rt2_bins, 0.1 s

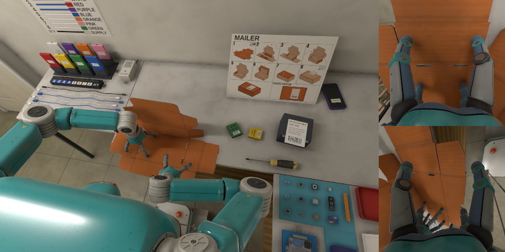R 294 -105 827, 48 8 -87, -51 84 -21, 126, tips 0 -72 123, 73 0 123, 0 73 123, -72 0 124. L 418 102 778, 1 10 -99, 75 66 8, 126, tips 0 73 123, 73 0 123, 0 -74 123, -72 0 123. Base. Camera 93 -316 1653, 44 20 -87, 20 -97 -13

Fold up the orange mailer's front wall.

0 124 137 121 120 118 132 0 128 128 128 128 128 128 128 128 128 128 128 128 128 128 128 128 128 128 0 128 128 128 128 128 128 128 129 128 128 128 128 128 128 128
